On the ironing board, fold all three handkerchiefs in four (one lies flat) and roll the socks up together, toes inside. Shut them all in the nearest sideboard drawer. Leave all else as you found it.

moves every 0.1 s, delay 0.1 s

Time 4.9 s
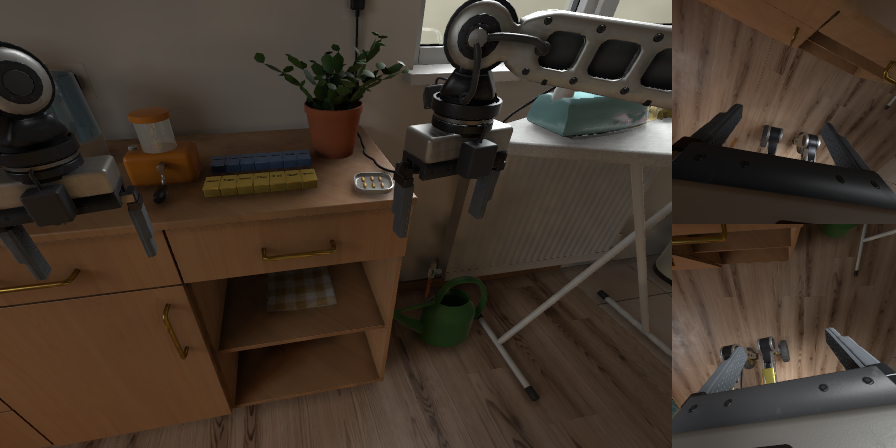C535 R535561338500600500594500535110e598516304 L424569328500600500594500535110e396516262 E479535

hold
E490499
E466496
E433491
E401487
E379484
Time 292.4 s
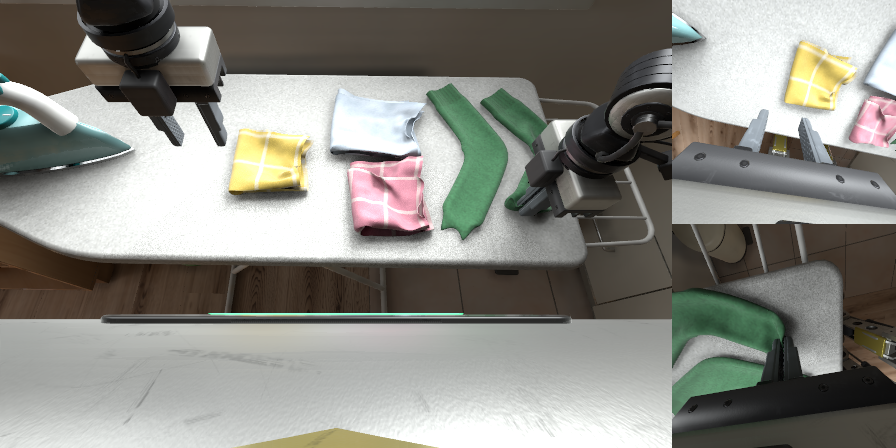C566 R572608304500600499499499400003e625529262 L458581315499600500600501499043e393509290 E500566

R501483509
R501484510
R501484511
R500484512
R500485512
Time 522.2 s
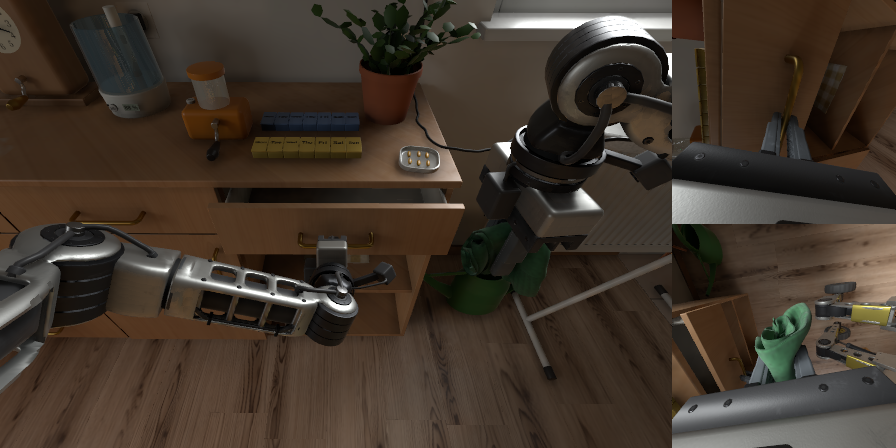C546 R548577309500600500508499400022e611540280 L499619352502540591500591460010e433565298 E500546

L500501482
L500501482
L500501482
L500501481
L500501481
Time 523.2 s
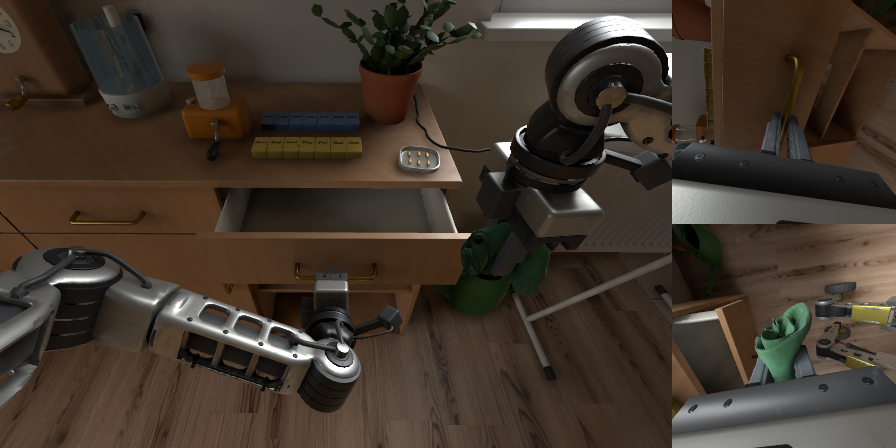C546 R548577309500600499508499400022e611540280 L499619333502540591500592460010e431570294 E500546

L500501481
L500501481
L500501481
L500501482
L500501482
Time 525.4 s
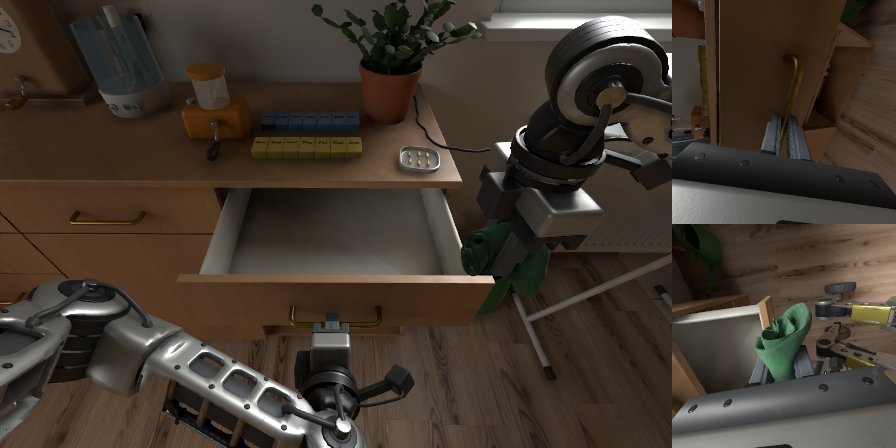C546 R548577309500600500508499400022e611540280 L499619311502548588499588452010e432577289 E500546

L500502493495500501500
L500502493495500501500
L500502492495500500500
L500502492495500500500
L500502493495500501500
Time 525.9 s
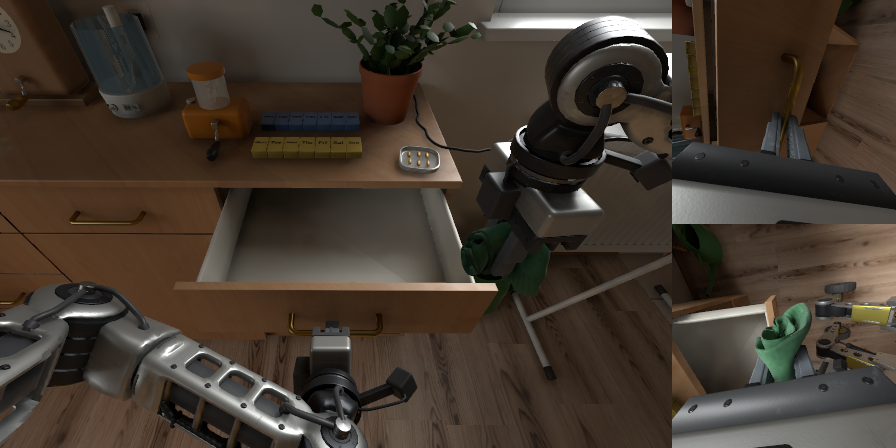C546 R548577309500600500508500400022e611540280 L499619308501555584499584445010e432578288 E500546

L500502493495501501500
L500502493495501501500
L500502493495500501500
L500502493495500501500
L500502493495500501500
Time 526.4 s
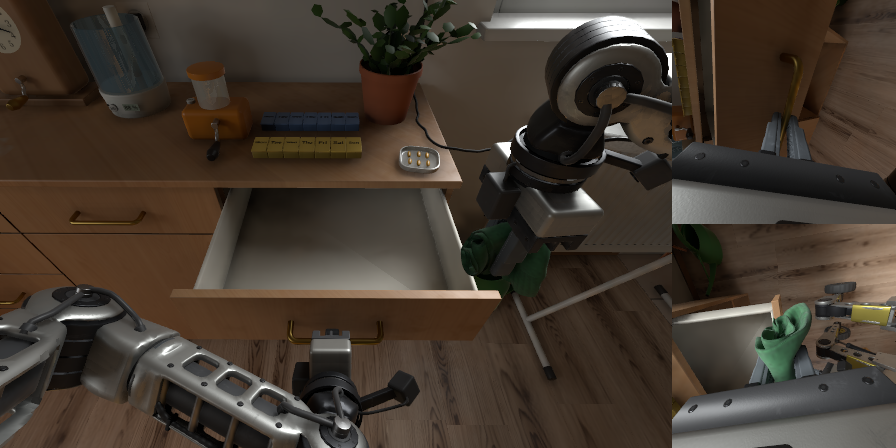C546 R548577309500600500508499400022e611540280 L499619305501561579499579439010e431579288 E500546

L500502493495500500500
L500502493495500500500
L500502494496501501500
L500503495497501501500e501499502
hold
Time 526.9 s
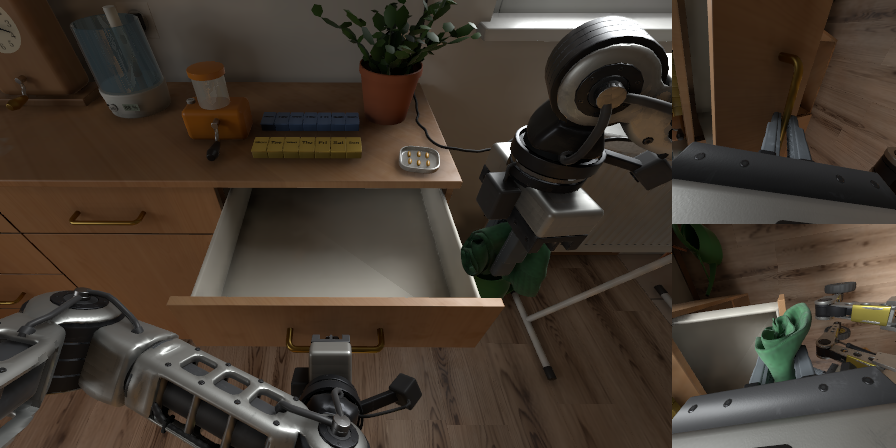C546 R548577309500600500508500400022e611540280 L499619301501566575499575434010e431579287 E500546

L500503498498500501500
hold
hold
L500500500500500500500
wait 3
L500500500500500500504
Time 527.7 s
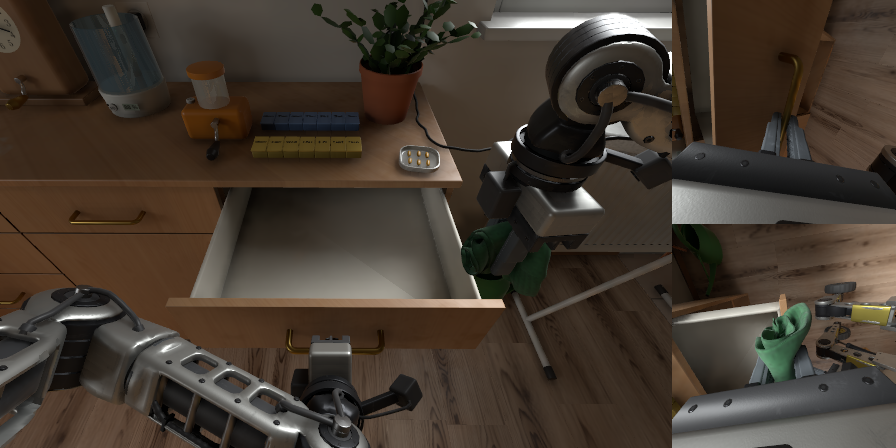C546 R548577309500600500508499400022e611540280 L499619301501567574499574433010e431579288 E500546

hold
L500500500500500500510
L500500500500500500503
hold
hold
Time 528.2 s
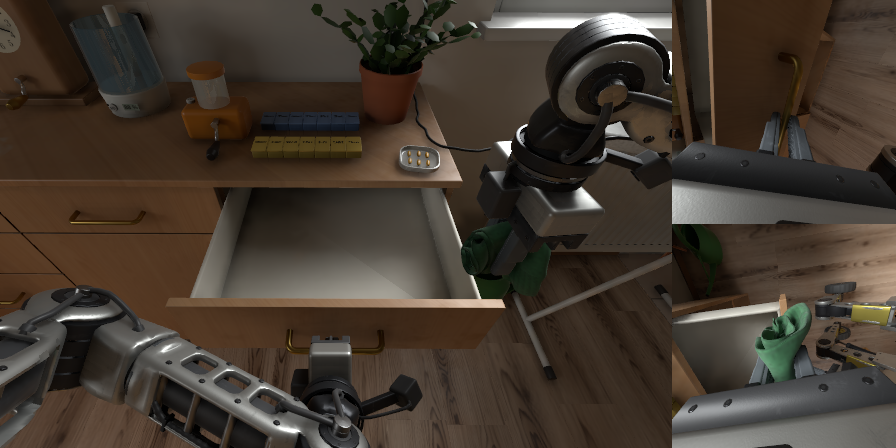C546 R548577309500600500508500400022e611540280 L499619301501567574499574433013e431579288 E500546

L500500501500500500514
hold
hold
L500500500
L500498496
L500493487499501501500
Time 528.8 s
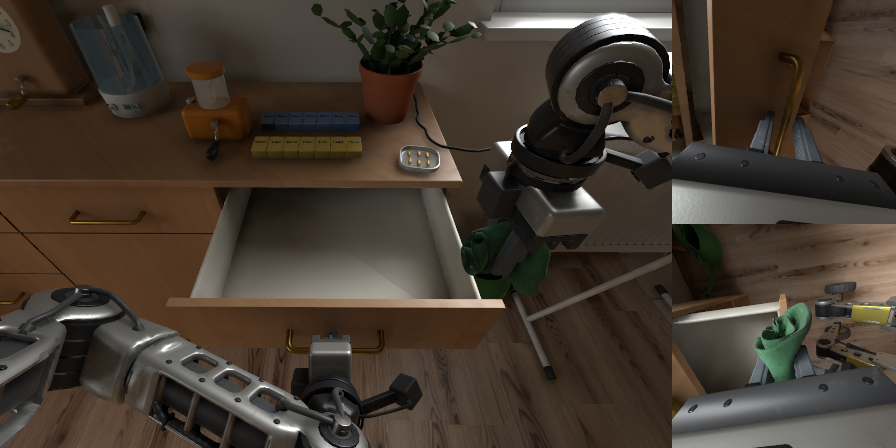C546 R548577309500600500508499400022e611540280 L498619301501567574499574433027e431579288 E500546

L500487480498501501504
L500483484496500500500e507496505
L499481491494500499508e514468527
L492479497491500500500e505458532
L485477501488500501512e488468519
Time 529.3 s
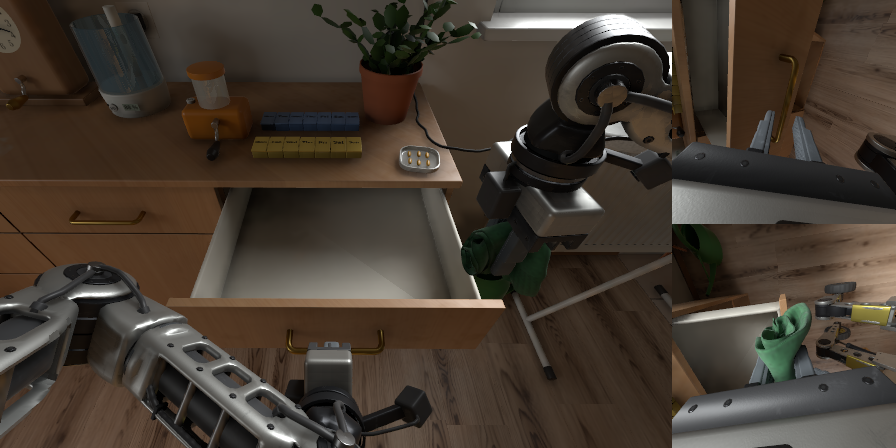C546 R548577309500600500508499400022e611540280 L498611294502572570498570428027e435574292 E500546

L480477503486499500500e474472511
L477477505486500500505e469464510
L476477506486500500500e466456509
L476478506485500501503e464459503
L478478506486500501500e464470496
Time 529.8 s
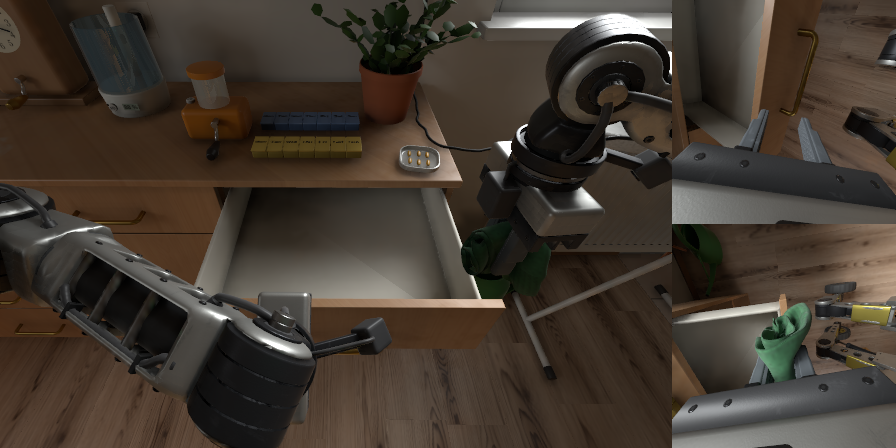C546 R548577309500600500508499400022e611540280 L486598296501587549498549413046e423555300 E500546

L479479507488500500503e466477491
L479479510489500500500
L479479513489500500500
L480479515489500500500
L480480517489500500505
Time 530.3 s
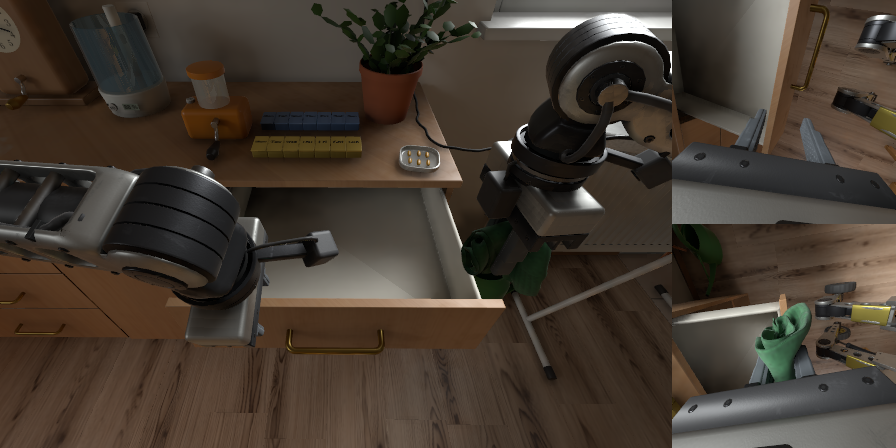C546 R548577309500600500508499400022e611540280 L475587302501596528498528404049e405541295 E500546

L481483518489500500500
L482486519489499500503
L484489521490500499500
L486492522492500498505
L488495524494500495500
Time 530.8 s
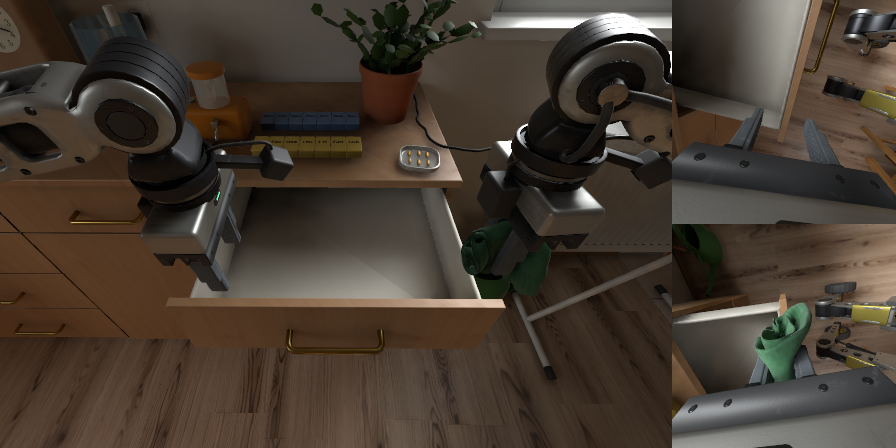C546 R548577309500600500508500400022e611540280 L466579312502600509498509400062e396536290 E500546

L490497526495500492503
L491498526496500492500
L493499525496500493500
L496499519497501494500
L498500512499500496500
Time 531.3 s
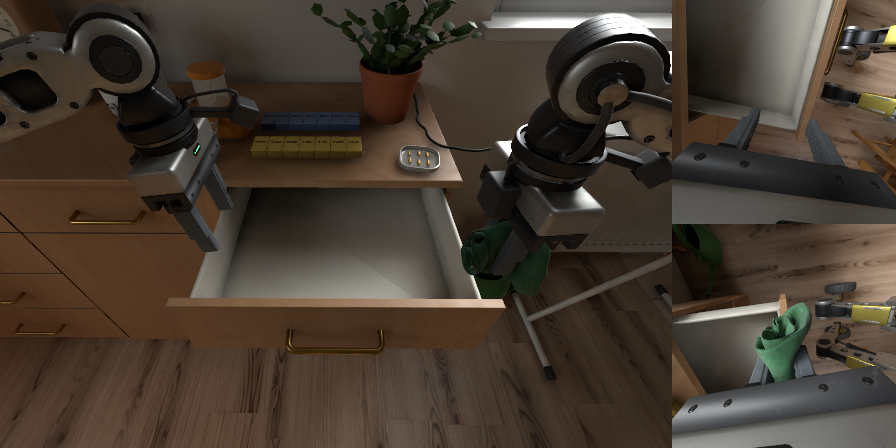C546 R548577309500600500508500400022e611540280 L461577325515599499498500400065e393537287 E500546

L499500505500500498500
L499500502
hold
hold
R499500503
R497500506500499500500e497494504
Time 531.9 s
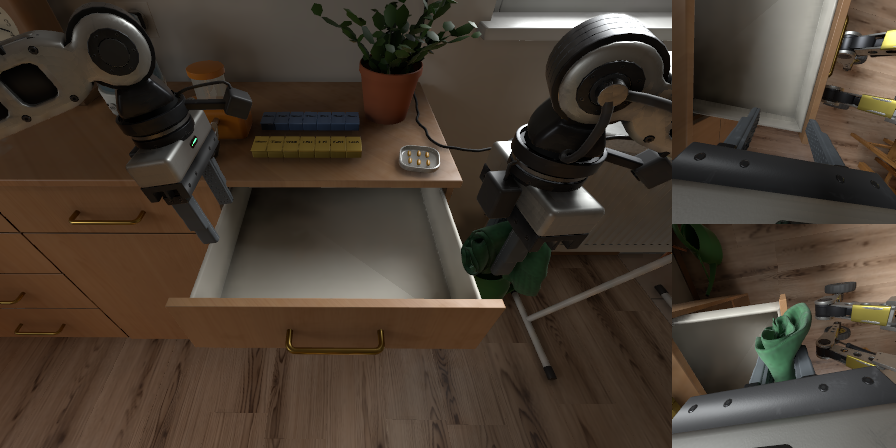C546 R548577309500600500508499400022e611540280 L461577327518598499498499400065e393537287 E500546

R494500512e494491508
R492501517500498500500e492494510
R490502521500497500500
R489502522501497500500
R489503522501497500500
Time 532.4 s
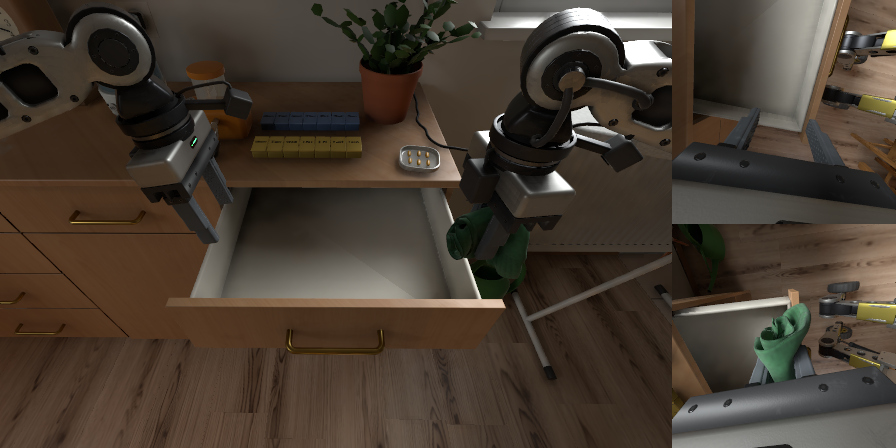C546 R545577315500600499510499401022e607537285 L461577327518598499498499400065e393537287 E500546

R490504520500497501500
R491505518500497501500
R492507517501497500500
R492511516501497500500
R492516515500496500500
